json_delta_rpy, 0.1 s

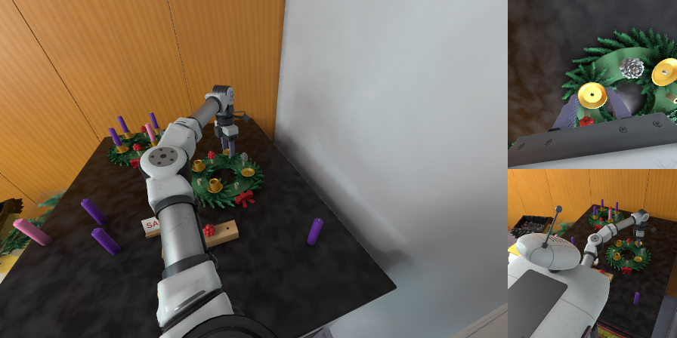R 891 -123 73, -1 1 -100, -95 -30 1, 50. Base. Head -18 38. Camera 252 -27 470, 75 -25 -62, -31 -95 0

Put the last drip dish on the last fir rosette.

{"arm": {"position": {"x": 0.3, "y": -0.7, "z": -2.1}, "grip": 0.43}}
